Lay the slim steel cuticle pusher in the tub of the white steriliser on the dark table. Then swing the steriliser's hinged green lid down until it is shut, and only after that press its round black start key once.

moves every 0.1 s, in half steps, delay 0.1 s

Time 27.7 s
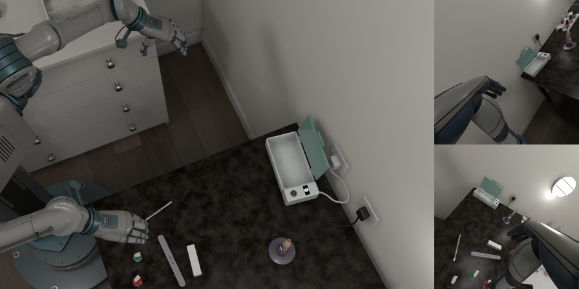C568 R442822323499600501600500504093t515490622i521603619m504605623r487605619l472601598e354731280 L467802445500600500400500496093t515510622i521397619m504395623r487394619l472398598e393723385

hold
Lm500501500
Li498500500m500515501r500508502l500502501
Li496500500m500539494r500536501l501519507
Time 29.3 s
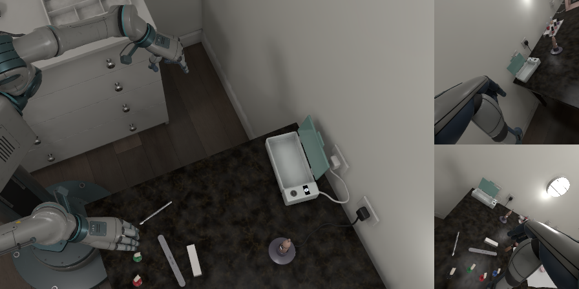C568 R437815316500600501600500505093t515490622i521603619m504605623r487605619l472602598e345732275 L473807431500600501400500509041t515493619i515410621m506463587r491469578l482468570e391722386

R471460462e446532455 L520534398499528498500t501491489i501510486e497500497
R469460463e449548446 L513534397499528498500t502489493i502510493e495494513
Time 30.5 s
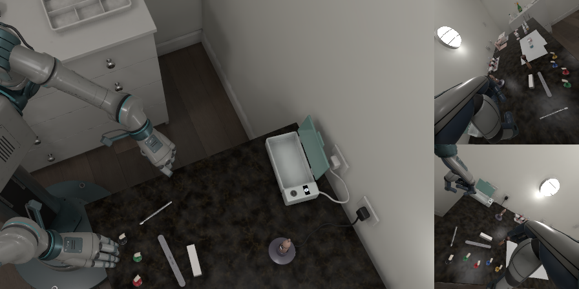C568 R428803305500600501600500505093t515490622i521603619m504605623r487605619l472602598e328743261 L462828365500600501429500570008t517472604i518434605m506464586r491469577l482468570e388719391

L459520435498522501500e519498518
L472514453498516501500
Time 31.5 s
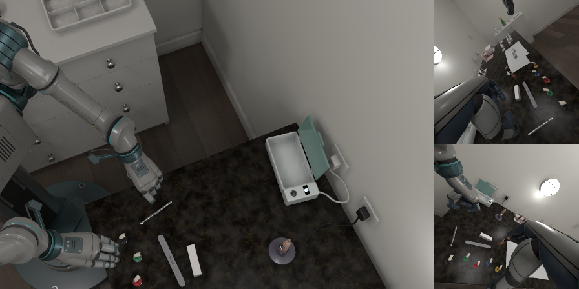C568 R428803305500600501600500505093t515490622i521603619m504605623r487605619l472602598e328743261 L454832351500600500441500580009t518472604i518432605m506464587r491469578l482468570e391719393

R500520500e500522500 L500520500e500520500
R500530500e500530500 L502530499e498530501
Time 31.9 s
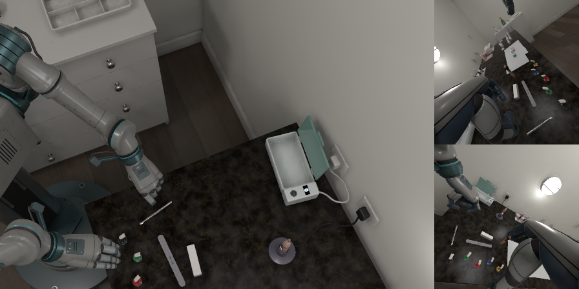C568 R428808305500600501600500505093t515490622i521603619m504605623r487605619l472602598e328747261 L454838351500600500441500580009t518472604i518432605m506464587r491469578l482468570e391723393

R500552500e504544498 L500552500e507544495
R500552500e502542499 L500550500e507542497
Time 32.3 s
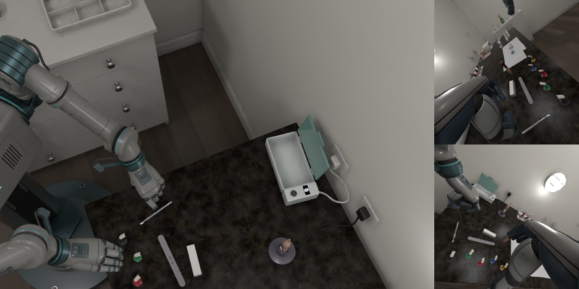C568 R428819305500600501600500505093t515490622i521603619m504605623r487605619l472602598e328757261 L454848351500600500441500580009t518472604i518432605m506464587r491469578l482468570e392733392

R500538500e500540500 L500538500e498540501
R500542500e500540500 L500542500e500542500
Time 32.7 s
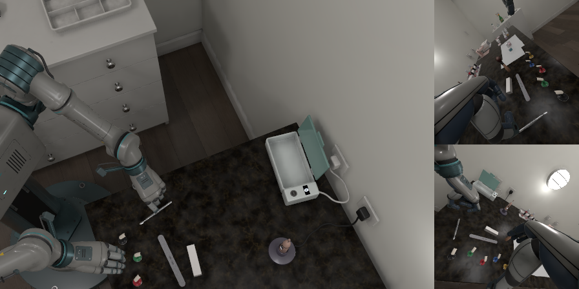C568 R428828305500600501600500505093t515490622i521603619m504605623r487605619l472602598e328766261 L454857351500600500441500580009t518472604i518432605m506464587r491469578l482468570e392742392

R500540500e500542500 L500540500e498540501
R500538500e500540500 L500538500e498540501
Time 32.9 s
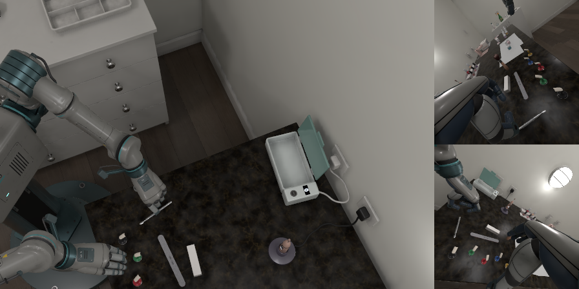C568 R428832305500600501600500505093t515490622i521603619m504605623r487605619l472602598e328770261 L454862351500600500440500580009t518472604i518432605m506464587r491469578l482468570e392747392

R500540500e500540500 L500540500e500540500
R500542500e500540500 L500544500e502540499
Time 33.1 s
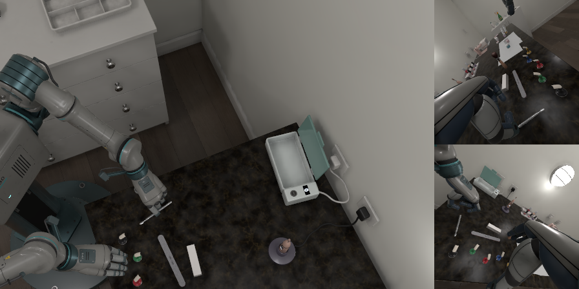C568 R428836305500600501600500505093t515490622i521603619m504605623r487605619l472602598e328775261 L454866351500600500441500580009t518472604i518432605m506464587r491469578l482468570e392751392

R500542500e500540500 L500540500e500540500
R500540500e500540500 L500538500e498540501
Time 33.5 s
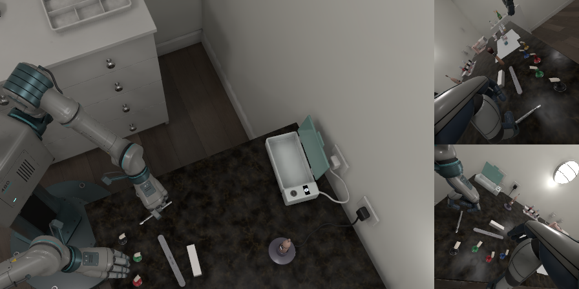C568 R428846305500600501600500505093t515490622i521603619m504605623r487605619l472602598e328784261 L454875351500600500441500580009t518472604i518432605m506464587r491469578l482468570e392760392

R500542500e500542500 L500542500e500542500
R500540500e500542500 L500542500e498540501
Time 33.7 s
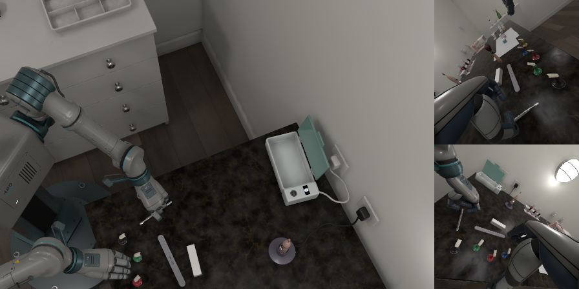C568 R428850305500600501600500505093t515490622i521603619m504605623r487605619l472602598e328788261 L454880351500600500441500580009t518472604i518432605m506464587r491469578l482468570e392764392

R500542500e500542500 L500542500e500542500
R500542500e500542500 L500542500e500542500
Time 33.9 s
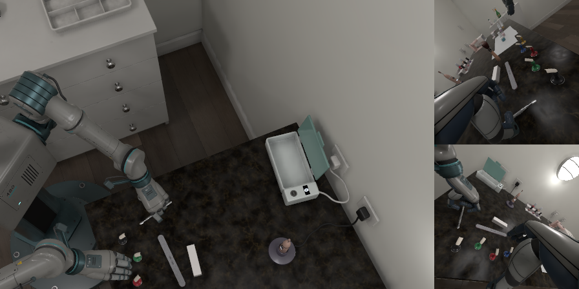C568 R428855305500600501600500505093t515490622i521603619m504605623r487605619l472602598e328793261 L454884351500600500441500580009t518472604i518432605m506464587r491469578l482468570e392769392

R500538500e498540501 L500538500e496540502
R500528500e498538501 L500528500e489536505
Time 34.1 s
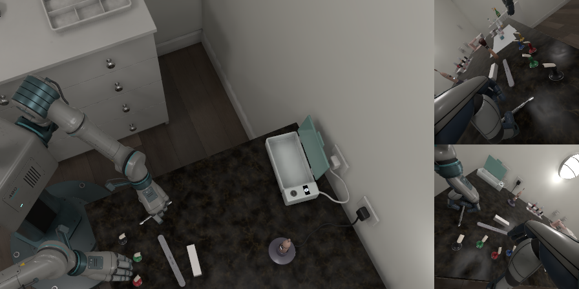C568 R428859305500600501600500505093t515490622i521603619m504605623r487605619l472602598e328798261 L454889351500600500441500580009t518472604i518432605m506464587r491469578l482468570e392774392

R500518500e498528501 L500518500e491526504
R500508500 Le496512502
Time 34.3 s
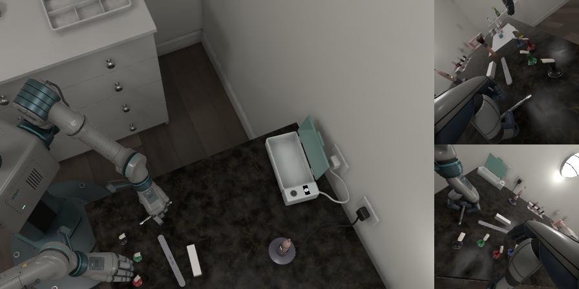C568 R428862305500600501600500505093t515490622i521603619m504605623r487605619l472602598e328802261 L454892351500600500441500580009t518472604i518432605m506464587r491469578l482468570e391778393

L500502500
R500502500
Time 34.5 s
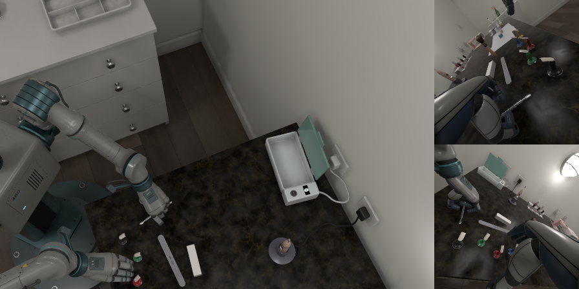C568 R428862305500600501600500505093t515490622i521603619m504605623r487605619l472602598e328804261 L454892351500600500441500580009t518472604i518432605m506464587r491469578l482468570e391779393

hold
hold
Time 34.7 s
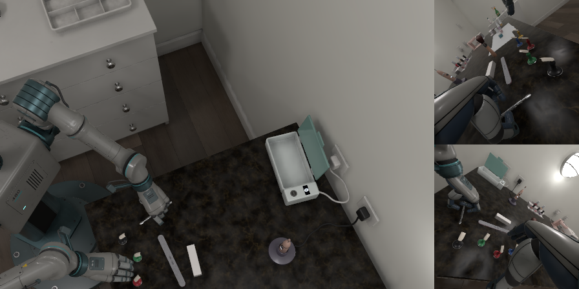C568 R428862305500600501600500505093t515490622i521603619m504605623r487605619l472602598e328804261 L454892351500600500441500580009t518472604i518432605m506464587r491469578l482468570e391779393

L500502500
L500504500
L501508497
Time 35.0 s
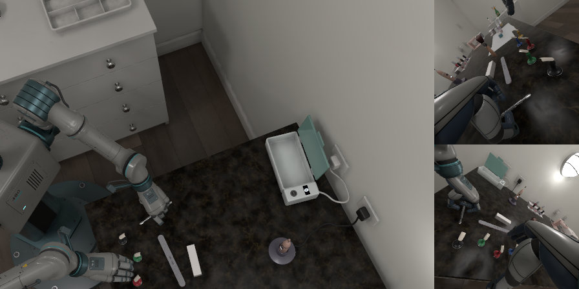C568 R428863305500600501600500505093t515490622i521603619m504605623r487605619l472602598e328804261 L454892351500600500441500580009t518472604i518432605m506464587r491469578l482468570e391779393

L500508496
L500508496502500499500
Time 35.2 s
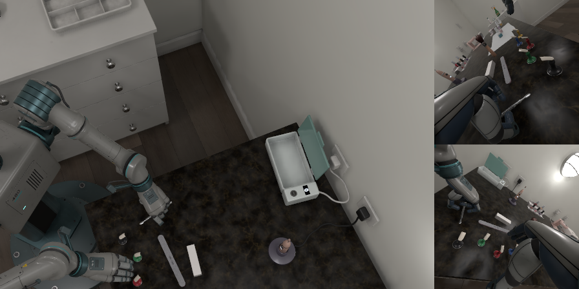C568 R428863305500600501600500505093t515490622i521603619m504605623r487605619l472602598e328804261 L454893351500600500441500580009t518472604i518432605m506464587r491469578l482468570e392780393

L501510497
L502510499
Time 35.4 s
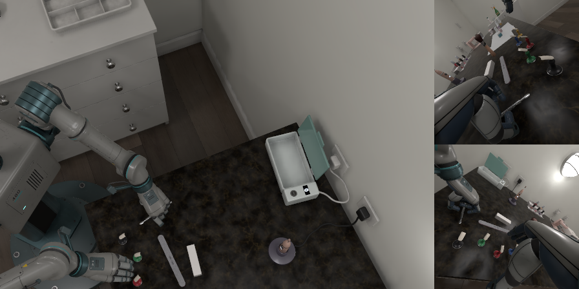C568 R428863305500600501600500505093t515490622i521603619m504605623r487605619l472602598e328804261 L454894351500600500441500580009t518472604i518432605m506464587r491469578l482468570e392780392

L500512500
L500512500
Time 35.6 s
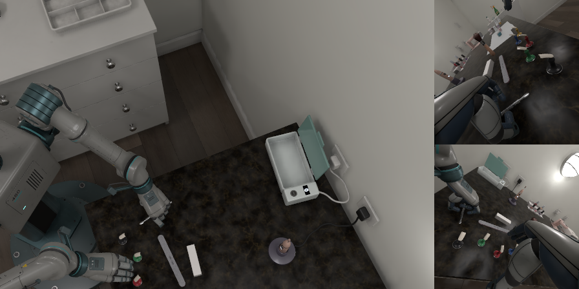C568 R428863305500600501600500505093t515490622i521603619m504605623r487605619l472602598e328804261 L455895351500600501441500580009t518472604i518432605m506464587r491469578l482468570e393780391

L500512500e511504500
L500510500e514502507
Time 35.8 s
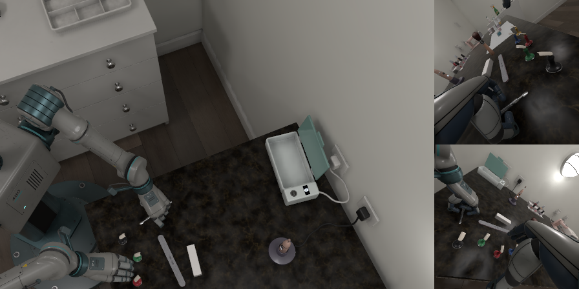C568 R428863305500600501600500505093t515490622i521603619m504605623r487605619l472602598e328804261 L455896351500600500441500580009t518472604i518432605m506464587r491469578l482468570e393781390

L500500500e497500497
Li499499501
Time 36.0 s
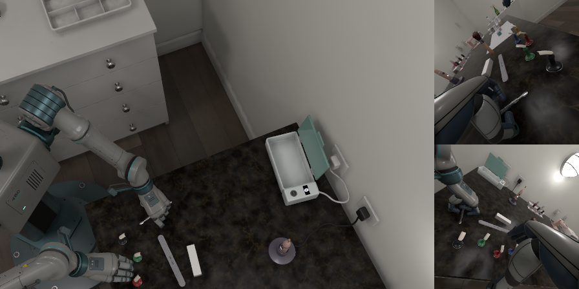C568 R428863305500600501600500505093t515490622i521603619m504605623r487605619l472602598e328804261 L455897350500600500440500580009t518472604i518433604m506464587r491469578l482468570e395781391

Li499500501
hold
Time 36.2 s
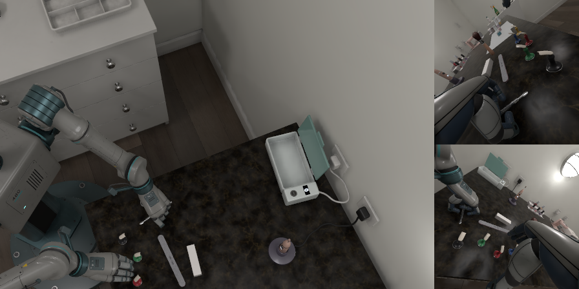C568 R428863305500600501600500505093t515490622i521603619m504605623r487605619l472602598e328804261 L455897350500600500441500580009t518472604i518432605m506464587r491469578l482468570e394781390

hold
hold
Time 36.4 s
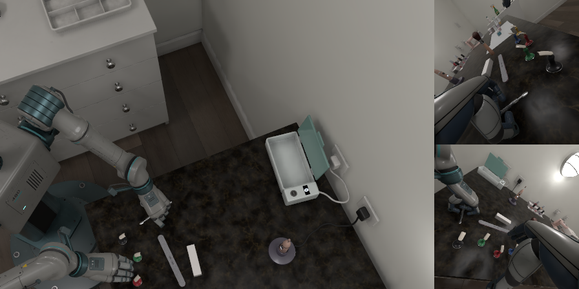C568 R428863305500600501600500505093t515490622i521603619m504605623r487605619l472602598e328804261 L455897350500600500440500580009t518472604i518432605m506464587r491469578l482468570e394781390

Lt500495500i501505499
hold
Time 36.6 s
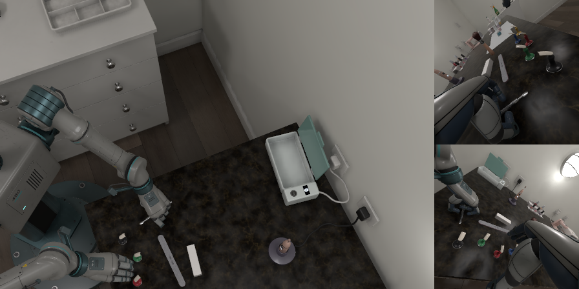C568 R428863305500600501600500505093t515490622i521603619m504605623r487605619l472602598e328804261 L455897350500600500441500580009t518472604i518432605m506464587r491469578l482468570e394781390

Li501505499
Li500504499
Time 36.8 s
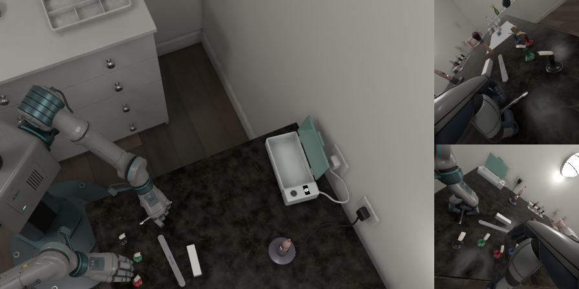C568 R428863305500600501600500505093t515490622i521603619m504605623r487605619l472602598e328804261 L455897350500600500441500580004t518469604i518436605m506464587r491469578l482468570e394781390

Lt499499500i500504499
Lt499498500i500504499
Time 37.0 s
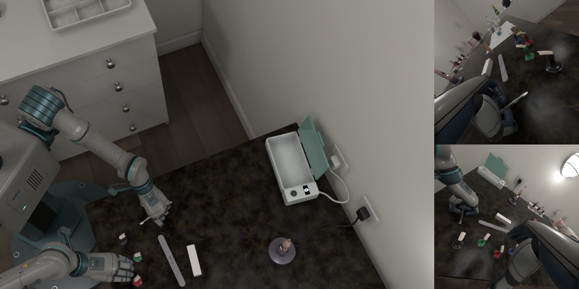C568 R428863305500600501600500505093t515490622i521603619m504605623r487605619l472602598e328804261 L455897350500600500441500580001t518467604i519438604m506464587r491469578l482468570e394781390

Lt500497500i501504499
Lt500496500i500504500
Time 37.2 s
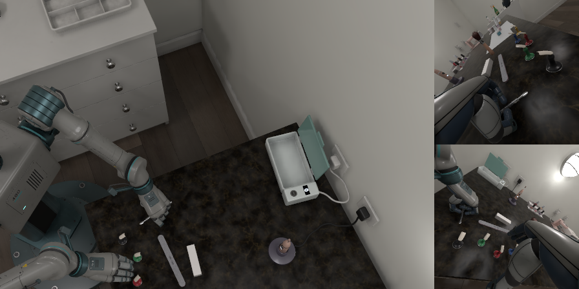C568 R428863305500600501600500505093t515490622i521603619m504605623r487605619l472602598e328804261 L455897350500600500441500580000t517466604i519441604m506464587r491469578l482468570e394781390

Lt500496500i500504500
Lt500496500i501504499
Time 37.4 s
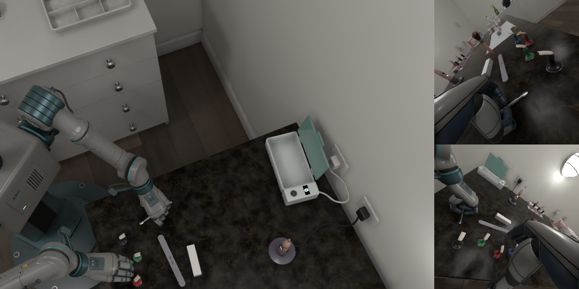C568 R428863305500600501600500505093t515490622i521603619m504605623r487605619l472602598e328804261 L455897350500600500441500580000t517464604i519443603m506464587r491469578l482468570e394781390

Lt500499500i500501500
Lt500499498i500502498m500500498r500500498l501500499
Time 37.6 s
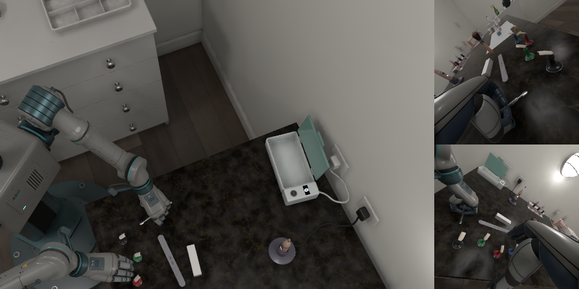C568 R428863305500600501600500505093t515490622i521603619m504605623r487605619l472602598e328804261 L455897350500600500441500580000t517463604i519445603m506464587r491469578l482468570e394781390

L500502500m500502496r500501496l502500497
Lt501497498i501503498m500502496l502501496
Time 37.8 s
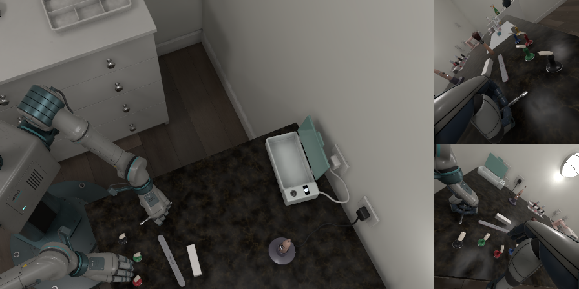C568 R428863305500600501600500505093t515490622i521603619m504605623r487605619l472602598e328804261 L455897350500600500441500580000t517462604i520446603m506464586r491469578l482468570e394781390

L500502500m500502496r500501496l501501496
Lm500502496r500501496l501501496
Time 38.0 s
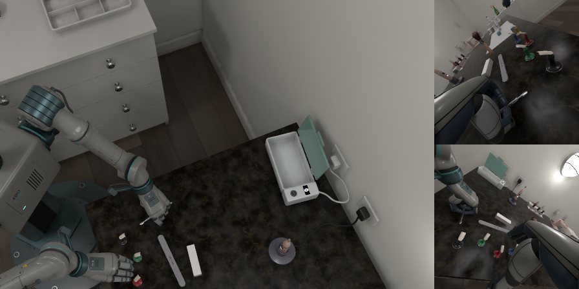C568 R428863305500600501600500505093t515490622i521603619m504605623r487605619l472602598e328804261 L455897350500600500441500580000t518462603i520445602m506466583r492470575l483469567e394781390

Lm500501496r500501496
Lt500498499m500501496r500501496l501500498
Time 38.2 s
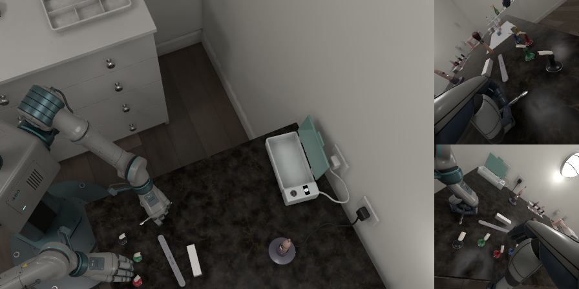C568 R428863305500600501600500505093t515490622i521603619m504605623r487605619l472602598e328804261 L455897351500600500440500580000t518462603i520445602m506467580r492470572l483470564e394781390

hold
Lm500500497r500500496l501499498
hold
